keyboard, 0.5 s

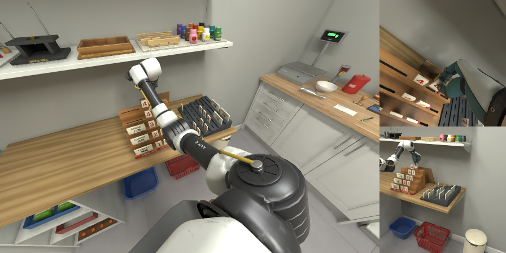R -228 408 654, -2 100 4, -45 -5 89, 2, tips 15 38 124, 23 55 125, 7 54 125, -10 43 56, -22 42 51. Base. Head -45 46. Camera 686, 0 72 69, 100 0 0

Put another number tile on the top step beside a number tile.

> d1 f4 s1 q1 x2
